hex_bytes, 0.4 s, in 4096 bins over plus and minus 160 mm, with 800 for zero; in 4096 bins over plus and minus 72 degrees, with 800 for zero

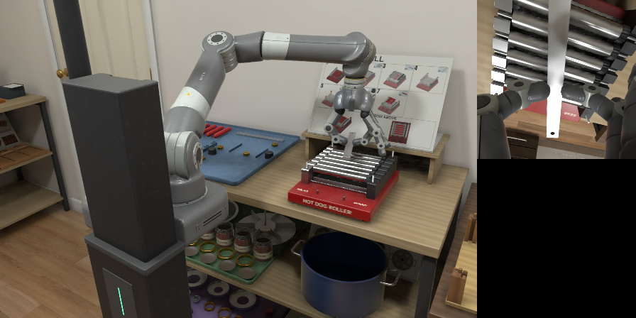R 320 466 1183, -1 100 -1, 95 0 -32, 13, tips 0 -20 159, 30 105 172, 0 16 160, -30 94 176. Base. Camera 620, -2 39 92, 100 5 0

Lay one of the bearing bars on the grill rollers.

716C278C3811808952FFF800800800800800800800800800800800800800800800
